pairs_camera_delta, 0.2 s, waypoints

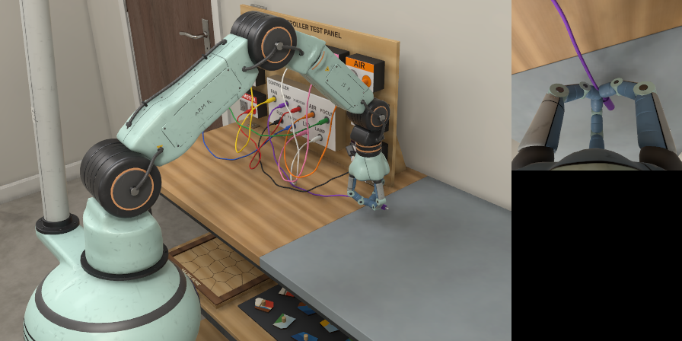R 281 87 1536, 10 88 47, 98 -2 -17, 0, tips 0 0 131, 9 6 131, -9 5 131. Base. Camera 828, -7 -89 -45

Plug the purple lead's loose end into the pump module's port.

position x=-22 y=-66 z=+3 rotation rx=+5.1 ry=-18.5 rz=-20.7 thumb thumb_x=+0 thumb_y=+10 thumb_z=-7 index index_x=-12 index_y=-8 index_z=-9 middle middle_x=+13 middle_y=-7 middle_z=-10 | base forward=+0 left=-1 turn_left=+0.0
